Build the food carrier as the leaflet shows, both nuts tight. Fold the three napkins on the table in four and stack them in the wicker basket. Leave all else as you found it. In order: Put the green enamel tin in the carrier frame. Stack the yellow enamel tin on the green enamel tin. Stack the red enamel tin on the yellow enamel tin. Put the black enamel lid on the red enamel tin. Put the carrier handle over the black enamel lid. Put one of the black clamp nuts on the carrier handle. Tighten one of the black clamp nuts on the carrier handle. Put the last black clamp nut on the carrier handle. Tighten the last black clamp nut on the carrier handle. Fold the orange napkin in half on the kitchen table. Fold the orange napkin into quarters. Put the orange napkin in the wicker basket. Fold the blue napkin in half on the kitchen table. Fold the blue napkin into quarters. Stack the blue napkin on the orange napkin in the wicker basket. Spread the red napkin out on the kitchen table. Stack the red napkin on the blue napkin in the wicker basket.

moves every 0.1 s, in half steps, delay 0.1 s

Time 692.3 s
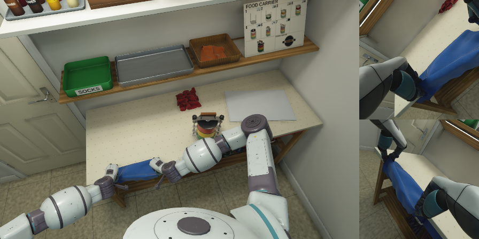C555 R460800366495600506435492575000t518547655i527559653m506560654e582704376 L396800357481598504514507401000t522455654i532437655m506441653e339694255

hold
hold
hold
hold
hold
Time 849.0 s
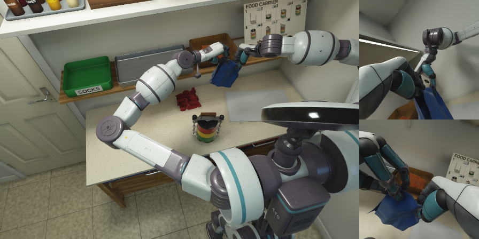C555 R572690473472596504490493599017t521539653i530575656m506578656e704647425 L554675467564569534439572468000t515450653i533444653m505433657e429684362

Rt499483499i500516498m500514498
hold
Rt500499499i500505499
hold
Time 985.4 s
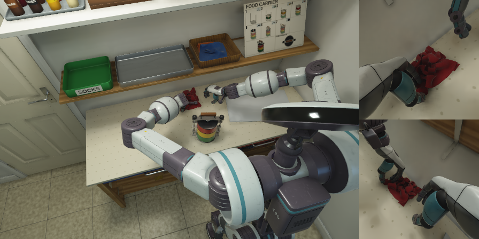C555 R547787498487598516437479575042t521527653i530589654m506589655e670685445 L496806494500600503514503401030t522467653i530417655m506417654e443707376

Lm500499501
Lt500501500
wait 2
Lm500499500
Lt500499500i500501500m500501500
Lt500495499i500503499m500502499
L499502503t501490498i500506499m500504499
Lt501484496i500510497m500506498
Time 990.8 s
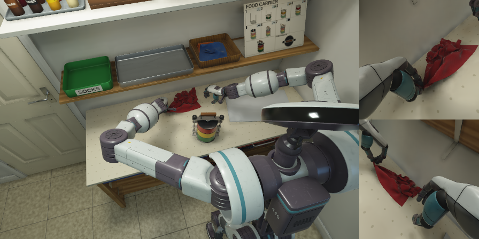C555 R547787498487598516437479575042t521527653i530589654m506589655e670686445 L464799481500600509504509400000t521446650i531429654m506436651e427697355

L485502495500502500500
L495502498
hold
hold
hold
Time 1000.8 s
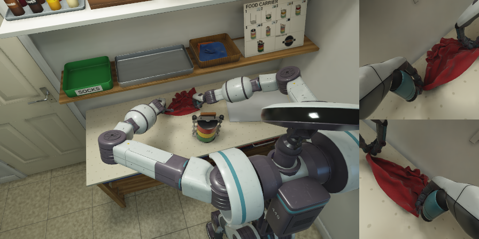C555 R525807496498600503451497587000t521555649i530567652m506566651e639698449 L461799480500600509503509400000t521446650i531429654m506436651e426696353

Rm500497499
Rt503513495
Ri499488496
R500502500
R500496500t503514494i499487495m500498499
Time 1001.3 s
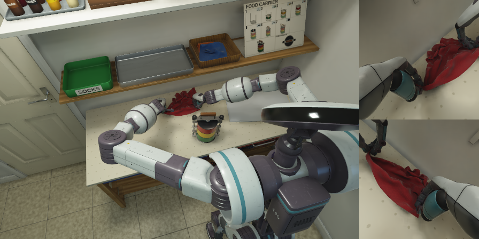C555 R525806496498600504451496587000t521555649i530566653m506564651e639698449 L461799480500600509503509400000t521446650i531429654m506436651e426696353

R498490501m500497500
R499484503
R497480503t503515494
R496480501
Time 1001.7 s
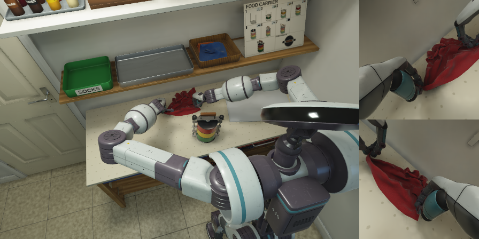C555 R525804496499600504451496587000t521555650i531565653m506563652e639697449 L461799480500600509503509400000t521446650i531429654m506436651e426696353

R496480499i499487494m500497498e496482501
R496482499t501494503i499501501m500501502
R494482500t501496503i499499501
R496492499
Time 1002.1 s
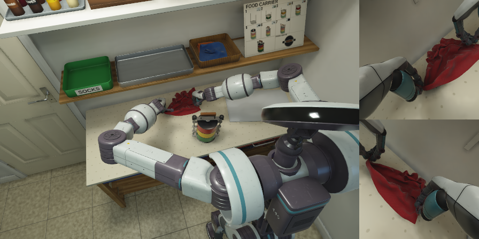C555 R524800496498600504451496587000t521554650i531566653m506563652e639694449 L461799480500600509503509400000t521446650i531429654m506436651e426696353

Rt501500502
Rt501501500i500498499m500499500
Rt501502499i500498499
Rt501503499i500497499
hold
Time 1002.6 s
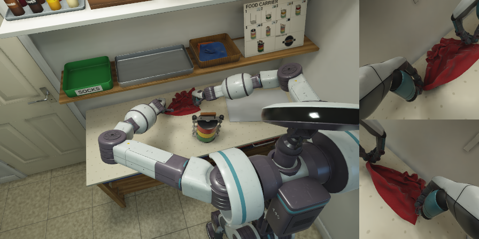C555 R524799496499600504451496587000t521551653i530566654m506564654e639693449 L461799480500600509503509400000t521446650i531429654m506436651e426696353

Rt501501500i500498500
R501502497500502500500t501494501i500506501m499508501
R503502497500506500500t501485501i500514501m500512500
R506504494498508501500t501479500i500525501m500518500
R506504494498510501500t500481500i500517500m500519500
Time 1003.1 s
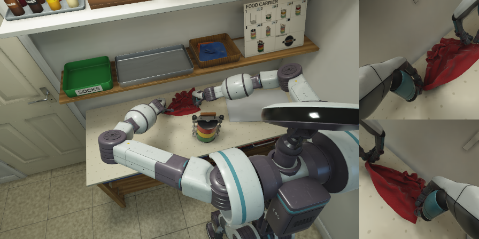C555 R524799496499600503453496588011t522542654i530574655m506572654e639694449 L461799480500600509503509400000t521446650i531429654m506436651e426696353

R506504494499510498500i500511499
R506504494499510498500m500508500
R504502494500508500500
R503502497500506500500
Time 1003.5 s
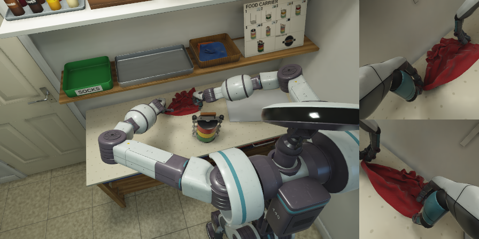C555 R526800494499600502460497591042t522527654i530589655m506589654e639695449 L461799480500600509503509400000t521446650i531429654m506436651e426696353

R502502499
hold
hold
hold
hold
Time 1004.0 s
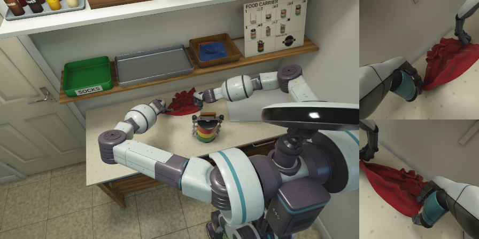C555 R526800494499600503461497592042t522527654i530589655m506589654e639696449 L461799480500600509503509400000t521446650i531429654m506436651e426696353

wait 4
R502508506t500505500i500497500m500498500
R504514511503500501500t500506500i500495500m500495500
R503518509i500495500
R500516506i500499500m499500500
R499514503t500505499i500497500m500499500e494504500
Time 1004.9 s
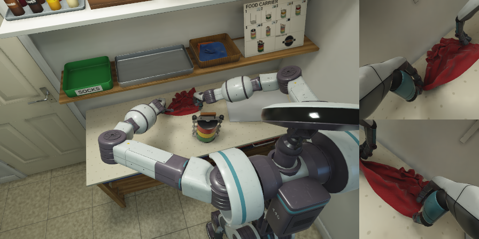C555 R526802495499600503461496592035t522531654i530586655m506586654e639698449 L461799480500600509503509400000t521446650i531429654m506436651e426696353

R500514500t500500499i500499500m500498500e494504500
R500512500t500499500e497506499
R500508500e497506499
hold
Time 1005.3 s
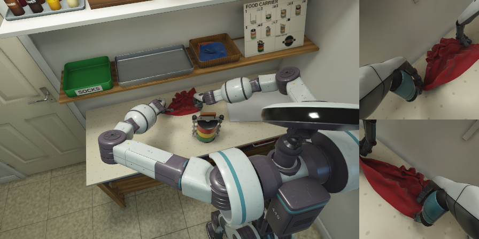C555 R526805496499600504461496592029t522534653i530583655m506584654e638699448 L461799480500600509503509400000t521446650i531429654m506436651e426696353

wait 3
R500504500t499500500i500499500
R500506500t500504499i500496499m500499500
R501506502t501510498i500492498m500497499
R501506502503500501500t502517496i499489497m500494498
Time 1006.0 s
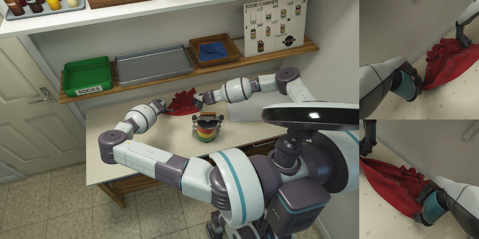C555 R526806496499600504461496592029t521534653i530582655m506583654e638699448 L461799480500600509503509400000t521446650i531429654m506436651e426696353

Rt503522494i499487497m500493498
R501504502m500494498
Rt501508498i500495499
Rt499500501i500499500m500498500
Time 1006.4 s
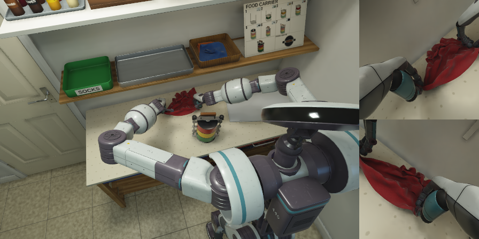C555 R526806496498600504461495592002t523551649i529570652m506577652e638700448 L461799480500600509503509400000t521446650i531429654m506436651e426696353

R500500500t500506498i500494498m500496500
Rt501509497i500492498m500495500
Rt501510496i500491497m500495499
Rt501510497i500491497m500496499
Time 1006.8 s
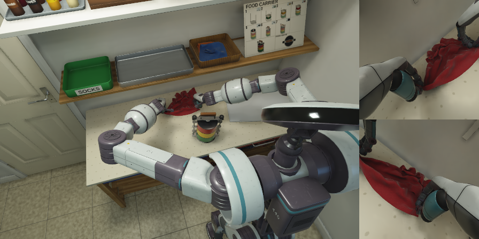C555 R526806496498600505461495592000t522555648i529568652m506572652e638700448 L461799480500600509503509400000t521446650i531429654m506436651e426696353

Rt502510496i500490496m500497499
Rm500497500
Rt502511496i500489496
hold
Ri499488496m501498500
R500498500t502511496
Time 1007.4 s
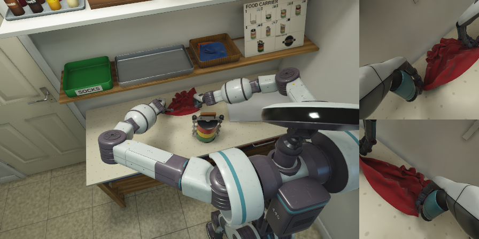C555 R526806496498600505461495592000t522557649i531569653m506567651e638700448 L461799480500600509503509400000t521446650i531429654m506436651e426696353

R500494500t502512495m500498499
R500488500i499487495m500498499
R498484501
R496484501
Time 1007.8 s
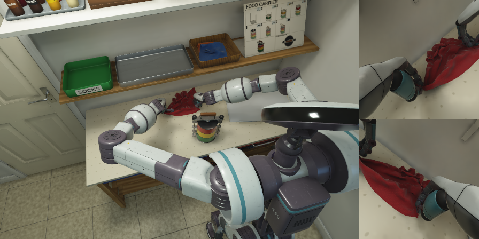C555 R526805496498600505461495592000t521556649i529568653m506566651e639699448 L461799480500600509503509400000t521446650i531429654m506436651e426696353

R496482501t503513495m500498499
R496482499t500490504i501503501m500504503
R496480501t500493504i501500501m500501503e497482503
R496486501t500495504m500500503
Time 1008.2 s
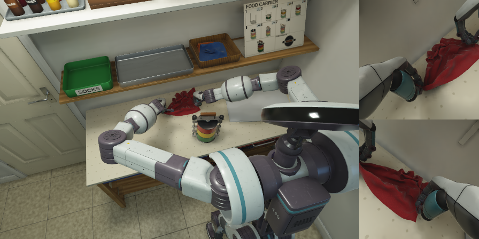C555 R525801496498600505461495592000t521553651i529569653m506567653e639697449 L461799480500600509503509400000t521446650i531429654m506436651e426696353

R498492501t500500502i500498501m500497501
Rt500502500i500497500m500497500
Ri500496501
Rt501509497i500495498m500497498
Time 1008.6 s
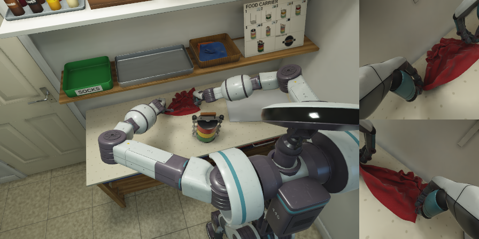C555 R525800496498600505461495592000t521551653i530567655m506565655e639695449 L461799480500600509503509400000t521446650i531429654m506436651e426696353

Rt502518493i499490495m500495497
Rt502520493i499489494m500494497
Rt502515495i499491496m500496498
R500500500500502500500t502507497i500496498m500500499
R502502499500504500500t501491500i501508500m500512501
